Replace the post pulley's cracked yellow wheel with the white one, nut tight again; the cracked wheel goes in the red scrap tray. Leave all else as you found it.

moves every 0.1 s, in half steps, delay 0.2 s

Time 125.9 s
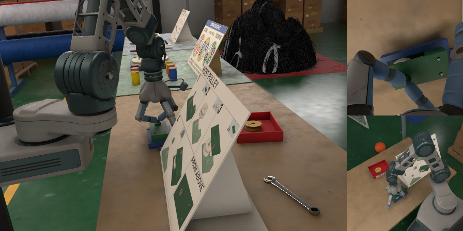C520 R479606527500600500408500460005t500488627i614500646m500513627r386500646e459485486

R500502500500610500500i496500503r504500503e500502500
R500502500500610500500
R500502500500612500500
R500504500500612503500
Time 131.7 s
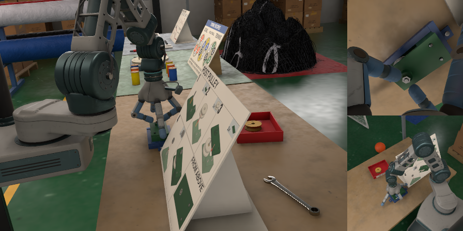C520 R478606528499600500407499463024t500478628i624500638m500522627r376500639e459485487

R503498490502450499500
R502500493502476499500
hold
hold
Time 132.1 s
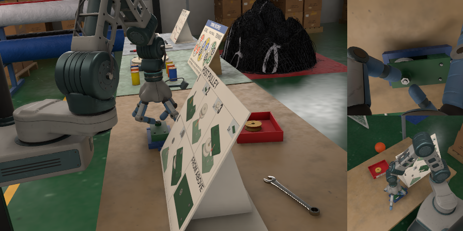C520 R479606527500600500431500428024t500478628i624500638m500522627r376500639e459485486

hold
Rt500505500m500495500
hold
Rt500505500m500495500
Rt500505500m500495500
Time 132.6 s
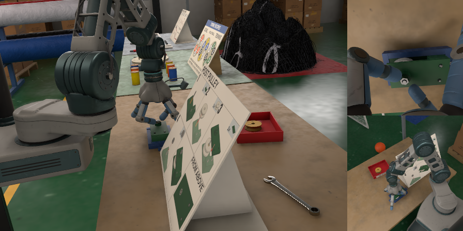C520 R479606527500600500431500428018t500482628i624500638m500519627r376500639e459485486

Rt500505500m500495500
Rt500505500m500495500
Rt500500499m500495500
Rt500502497m500497497
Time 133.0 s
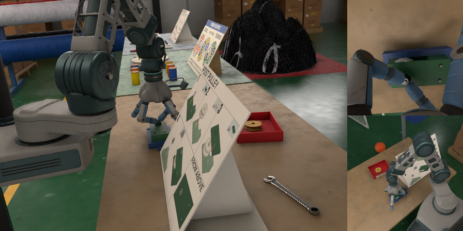C520 R479606527500600500431500428007t500487628i624500638m500513628r376500639e459485486

R499500498500506500500i498500501r501500501
R500500500500544500500t500504499i498500502m500497497r502500502
R500502500500586500500i497500503
R500502500500608500500t500503499i495500504r503500502
R500502500498612501500i496500503m500496497r502500502
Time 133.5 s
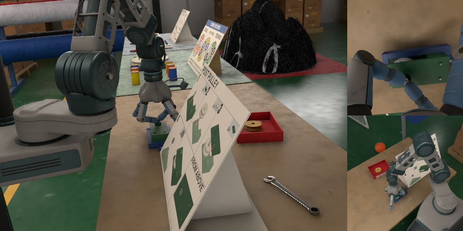C520 R479606527500600500417500444005t500488627i623500639m500512627r378500640e459485486

R500502500498612501500r502500502e500504497
R500502500500610500500t500503498i496500503m500495496r505500504
R500502500500610500500i496500503m500495495r503500502
R500502500500610500500
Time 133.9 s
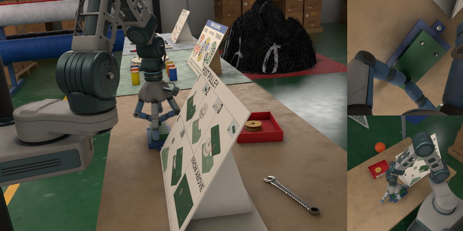C520 R479606527500600500402500522005t500488627i618500643m500512627r380500642e459485485

R500502500500612500500t500504497i497500503m500493495r503500502
R500502500500612500500i497500502m500493494r504500503
R500502500501610502500
R502502499501610502500t500505496i499500501m500492493r504500503
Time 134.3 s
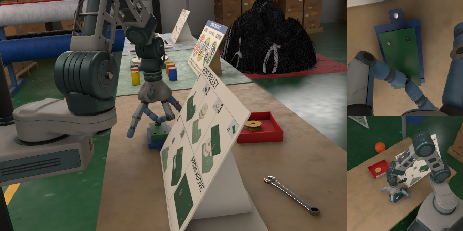C520 R478606527500600500449500586005t500488627i615500646m500512627r384500645e459485486

R502502499500610500500i498500501r503500502
R502502499500612500500i498500502m500491492r503500502
R500502500500612500500i499500501r503500502
R500502500501610502500t500506495i498500501m500490491e502504499
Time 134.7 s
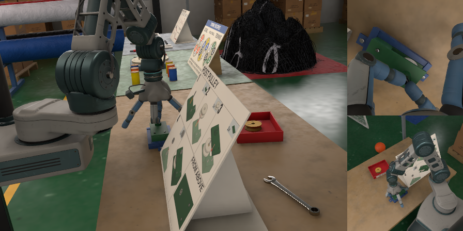C520 R479606527500600500527500596005t500489627i612500648m500512627r388500648e459484486

R502502499501610502500i502500499r502500502
R502502499500610500500
R500502500500610500500t500507494i499500500m500489489r502500501
R500502500500610500500i500500499m500488489r499500499
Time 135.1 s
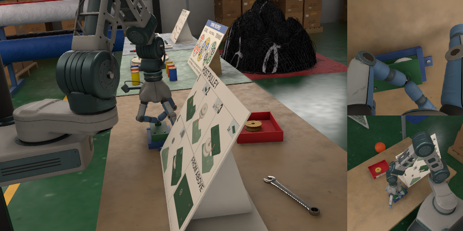C520 R479606527500600500589500546005t500489627i612500648m500512627r390500649e459484486

R500502500501612502500
R500502500500612500500i496500503m500487488r501500501e499506496
R500502500500610500500
R499502498500610500500t500508493i494500504m500487487r503500502
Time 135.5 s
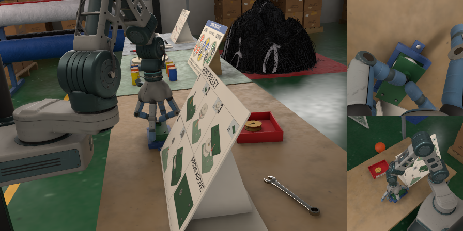C520 R479606527500600500594500467005t500489627i612500647m500512627r390500649e459484486

R499504498500610500500i497500502m500486486r500500499
R499504498500610500500
R499504498500610500500t500509492i498500501m500486485r501500500
R499504498500604500500m500485485r506500503
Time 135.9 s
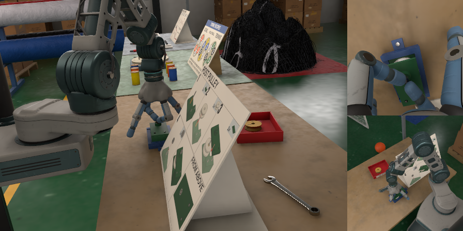C520 R479606527500600500541500409005t500489627i606500652m500512627r392500651e460484487

R499502498500566500500
R499502498500524500500t500510491i498500501m500484483r506500503
Ri497500501r504500502
hold
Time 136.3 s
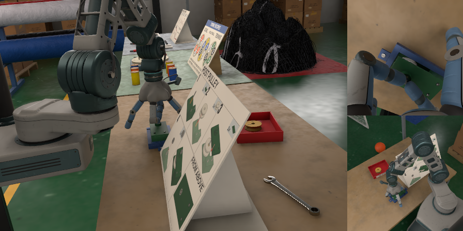C520 R479606527500600500482500402005t500489627i604500653m500512627r397500653e460484487

Rt500508493i498500501m500487487
Rt500503498i501500500m500495496r499500500
Rt500499500i502500499m500501500r499500499
R500502500500500500500t500496500m500504500
Rt500494500m500506500
R500502500t500492501i511500494m500508501r490500494
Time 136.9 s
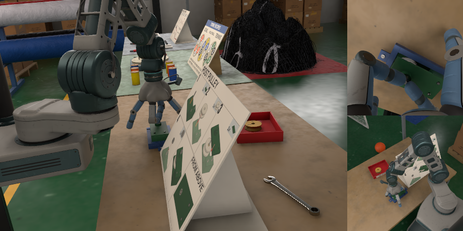C520 R479606527500600500482500402005t500488627i603500653m500512627r399500654e460484487

Ri515500490m500505500r488500493
Rt500497500i515500489m500502500r483500489
R500496500r489500493
R500478500i506500494r492500495
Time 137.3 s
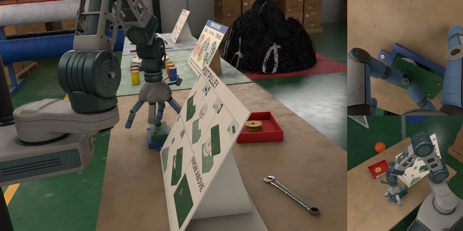C520 R479606527500600500482500402020t500480628i614500647m500519627r390500648e460484487

R500460500i505500495r494500495
R500458500r495500496
R500466500
R500482500r498500498
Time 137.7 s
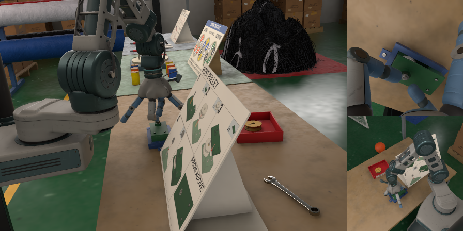C520 R479601527500600500482500402020t500480627i622500640m500519627r379500641e458482483

R500494500
Rr499500499
hold
Rt500500501m500501501
Rt500493511i496500503m500507511r504500503
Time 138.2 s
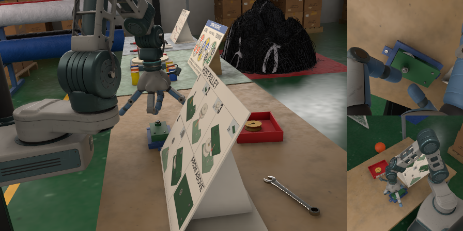C520 R479598527500600500482500402020t500480627i624500638m500519627r376500638e457481481

Rt500473527i487500511m500529528r513500511
Rt500448531i477500516m500557531r523500516
Rt500439519i474500516m500566520r526500515
Rt500452505i480500511r520500511
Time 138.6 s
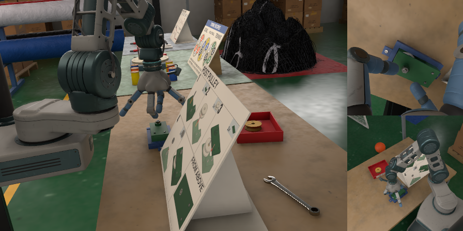C520 R479598527500600500482500402068t500455653i614500647m500542652r386500647e457481481

Rt500474497m500528498
hold
hold
R510474503500498497500t500505500i493500500m500495499r507500500
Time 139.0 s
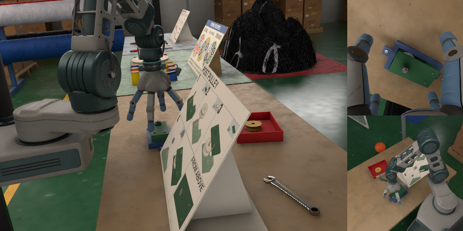C520 R479598527500600500482500402160t500407658i594500657m500592658r406500657e457481481

R522454506502494496500t500512500i487500500m500488500r512500500
R549456513506486491500t500512500
R577472520507480485500t500511500i489500500m500489500r510500500
R595482524509476481500t500511500i489500500m500489500r510500500
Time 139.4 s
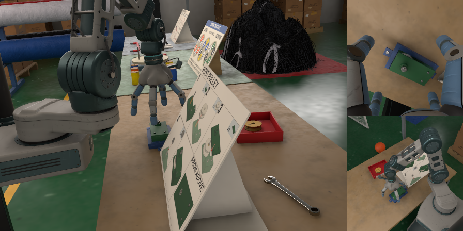C520 R484591528503600502487503401147t500417658i584500658m500584658r416500658e456480478

R602484527510474480500t500512500i489500500m500489500r511500500
R603484526512474479500t500511500i489500500m500489500r510500500
R603484526512472479500t500511500i489500500m500489500r510500500
R606486519509472478500t500511500i489500500m500489500r510500500
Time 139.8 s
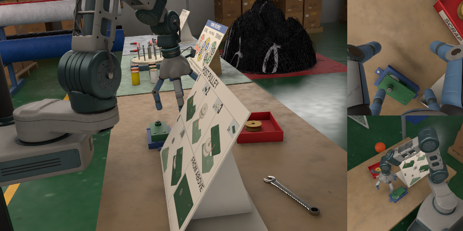C520 R505587534515598511506510401122t500431658i572500658m500572658r427500658e460481479

R608488508507472480500t500511500i489500500m500489500r510500500
R605488487503472483500t500512500i489500500m500489500r510500500
R601490465498470484500t500512500i488500500m500489500r511500500
R594494446494472485500t500512500i488500500m500489500r511500500e533518473
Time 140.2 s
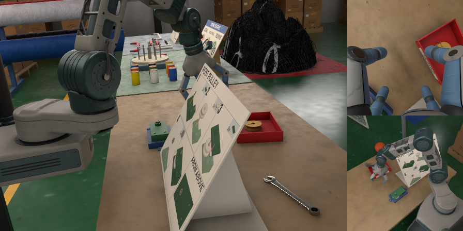C520 R527584536525595519528512405096t500444658i559500658m500559658r438500658e468484480

R585496433490474487500t500512500i488500500m500488500r512500500
R576498421488476491500t500513500i488500500m500487500r512500500
R571500418487478492500t500513500i487500500m500487500r513500500
R562502412485478493500t500513499i487500499m500487499r513500499
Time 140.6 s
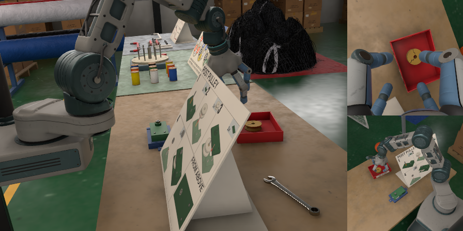C520 R546583522529594518547503412068t500459658i546500658m500546658r451500658e475487475

R554502405485478496500t500506499i487500499m500486499r514500499
R544506401487478500500t500505500i494500500m500494500r513500500
R532508399488478504500i495500500m500495500r506500500
R520510396489478506500i496500500m500496500r505500500
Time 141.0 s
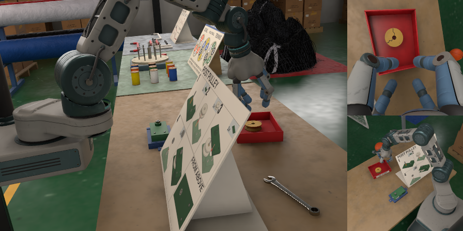C520 R558584503529595514561493421042t500470657i532500657m500532657r466500658e480490468

R513510396490478507500t500502499i495500499m500494499r504500499
R507512395492480509500t500507497i490500496m500489496r511500496
R502514394490482510500t500499500i499500500m500499500r502500500
R497514398491482512500t500498501m500502501e512520452
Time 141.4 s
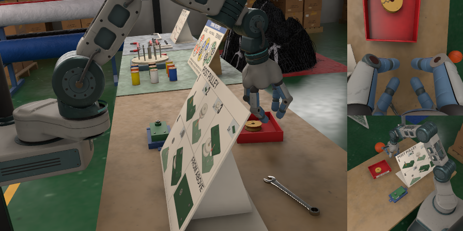C520 R561586480522597511574491433033t500474657i527500656m500526657r473500657e483492458

R494514398491482512500
R494516395492482513500
R496514396492482513500
R495516399491480512500r499500500
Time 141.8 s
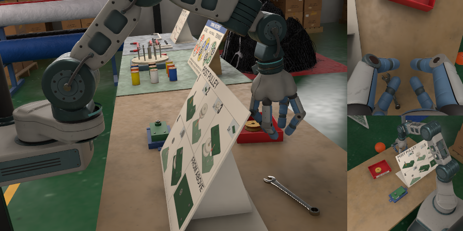C520 R560589458512599507583494444036t500472657i527500657m500527657r473500657e486496448

R495514402493482510500
R495512412493484510500
R495510426493486508500
R497508445495490506500
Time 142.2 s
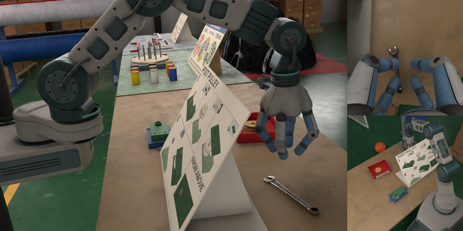C520 R559592438503600503590498456037t500472657i528500657m500528658r472500657e489500441

R498506464495494504500
R500504483497496502500
hold
hold
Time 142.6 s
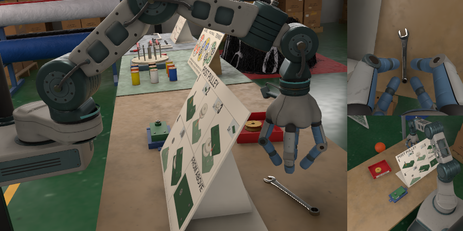C520 R558593429500600500592500462037t500472657i528500657m500528658r472500657e491503438

hold
R499524498
R498548494
R498558494
R500550497
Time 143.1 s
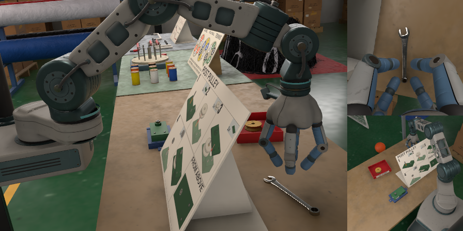C520 R558597429500600500592500462037t500472657i528500657m500528658r472500657e492505438

R500546500
R498542501
R500534500
R500524500
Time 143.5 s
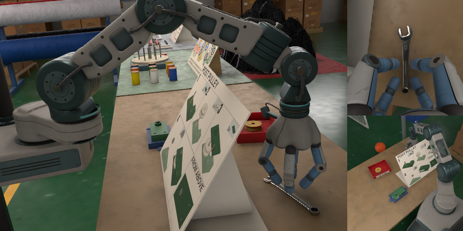C520 R558607428500600500592500462037t500472657i528500657m500528658r472500657e495509437

R500514500
hold
hold
R500502500
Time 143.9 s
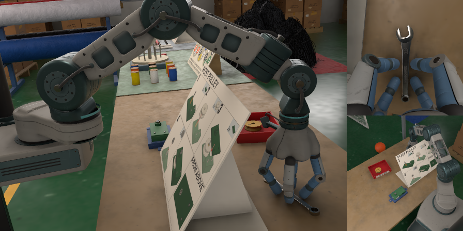C520 R558611428500600500592500462036t500472657i528500657m500528657r472500657e496510437

R500498500e495504496
hold
hold
hold
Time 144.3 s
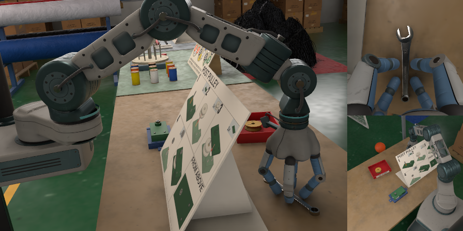C520 R558611428500600500592500462037t500472658i528500657m500528658r472500657e495511437

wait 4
Rt500505500i496500500m500495500r505500500
hold
Rt500505500m500495500
Rt500505500i496500500m500495500r505500500
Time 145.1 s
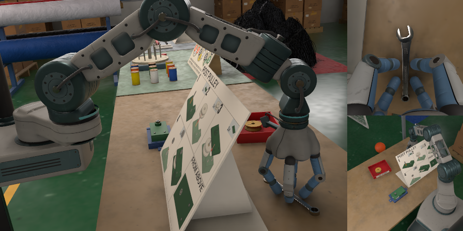C520 R558611428500600500592500462031t500475658i525500657m500525658r475500657e495511437

Rt500505500i496500500m500495500r505500500
Rt500505500i496500500m500495500r505500500
Rt500505500i496500500m500495500r505500500
Rt500505500i496500500m500495500r505500500
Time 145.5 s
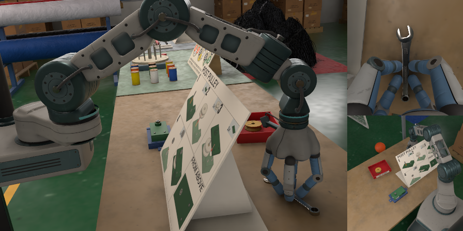C520 R558611428500600500592500462020t500481658i521500657m500520658r480500657e495511437

Rt500505500i496500500m500494500r505500500
Rt500506500i496500501m500494500r505500500
Rt500506500i496500501m500494500r505500500
Ri495500500m500493499r505500500
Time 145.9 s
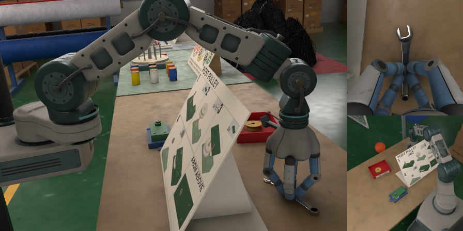C520 R558611428500600500592500462010t500486658i517500657m500515658r485500658e495511437

Rt500501499i499500500m500492499r501500500
Rt500504498i497500499m500496498r503500499
Rt500513493i484500491m500483490r516500491
R498504501t500522487i472500482m500471480r528500481
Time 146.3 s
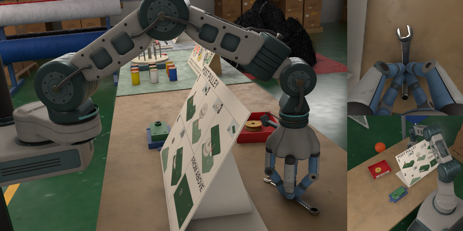C520 R558611428500600500592500462007t500486659i515500658m500513660r486500659e495510437

Rt500528482i464500474m500463472r536500473
hold
R500496500
R500486500
R500472500
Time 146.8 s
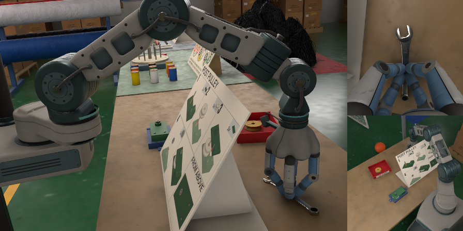C520 R558611428500600500592500462005t500488658i514500658m500513659r487500658e495510437

R500460500
R500458500
R500466500
R500478500
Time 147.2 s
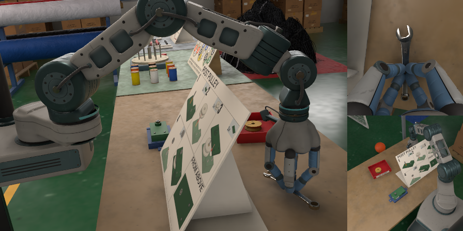C520 R558605428500600500592500462005t500488658i514500658m500513659r487500658e493507437

R500490500
hold
hold
R502472509500496500500
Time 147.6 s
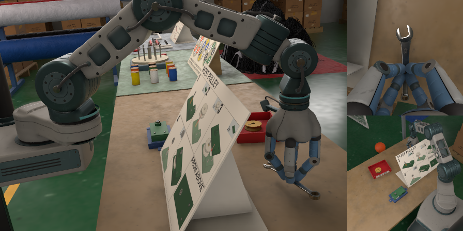C520 R558601428500600500592500462005t500488658i514500658m500513659r487500658e493506437

R504446522500490500500
R504440549499480496500
R505454574500474493500
R505470591500468490500
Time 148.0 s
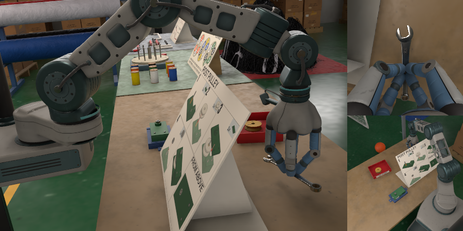C520 R558594431501600500594499466005t500488658i514500658m500513659r487500658e490502440

R506484600499466488500
R506490602498464487500
R504490604500464487500e483486537
R503490602500464487500e483490535
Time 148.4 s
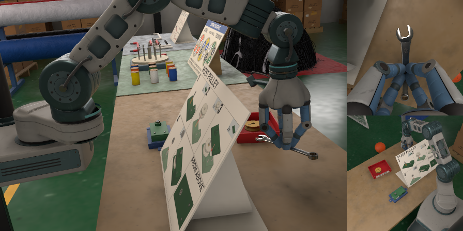C520 R560588451509600500599491490005t500488658i514500658m500513659r487500658e487496449

R504492599500466487500e489494536
R503492602500466487500e490494537
R503492602499464486500
R502490600498464487500
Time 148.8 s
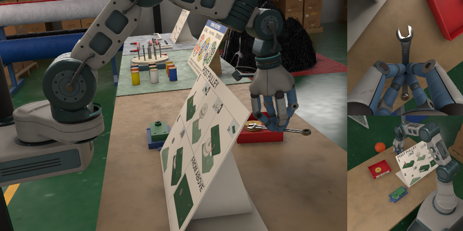C520 R561587472518598503597482515005t500488658i514500658m500513659r487500658e484495457

R499492600499464488500
R491494599500464490500
R482494593500464490500
R470494591498464491500
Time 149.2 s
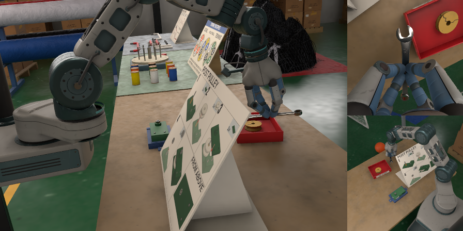C520 R561585494525596508588474540005t500488658i514500658m500513659r487500658e482494465

R464496589497464492500
R457498586497464492500
R450498584498464494500
R445498580496462495500e478498524
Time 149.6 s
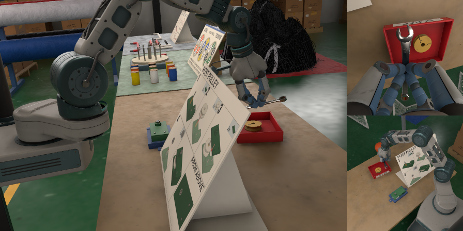C520 R555584513528595514572470562005t500488658i514500658m500513659r487500658e479492473

R442500580496462495500
R441500578498464497500
R439500575496464498500
R435502563494462499500
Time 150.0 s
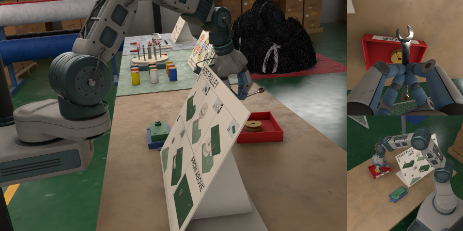C520 R543584531528594519551469580005t500488658i514500658m500513659r487500658e474491478

R431502548494464499500
R427504532493464500500
R421506521490464503500
R417508509488464504500
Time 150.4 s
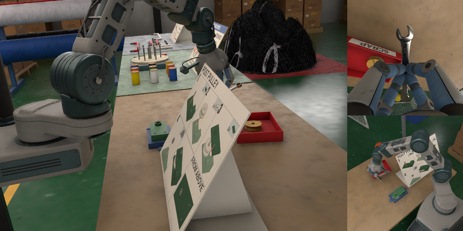C520 R529584543523595522528472592005t500488658i514500658m500513659r487500658e469489482

R416510500489466506500
R414510491489466506500
R413510487489466506500
R413510487486466505500
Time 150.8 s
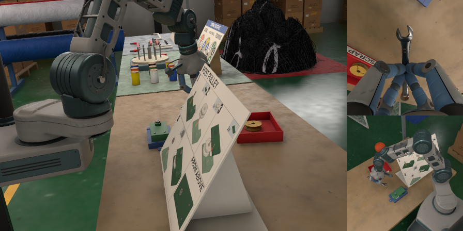C520 R511586544515597519504480598005t500488658i514500658m500513659r487500658e463486481

R413510487486466505500
R412510485486466505500
R411512484489466506500
R412510485489466506500e474500495
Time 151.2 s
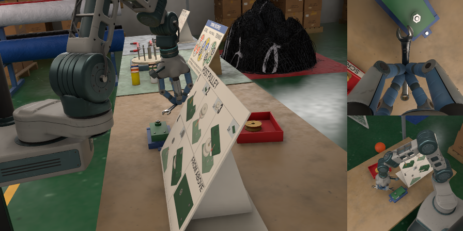C520 R492589541508599513479489597005t500488658i514500658m500513659r487500658e457484480

R412510485488466504500
R412510485488466504500
R416512487491466504500
R427510489492470503500
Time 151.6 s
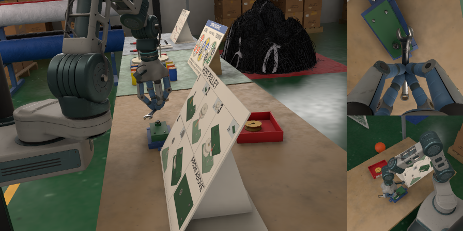C520 R473591538503600507456496590005t500488658i514500658m500513659r487500658e452483479

R439506488492476503500
R455504493495482504500
R470504497497480502500
R485502496498448501500
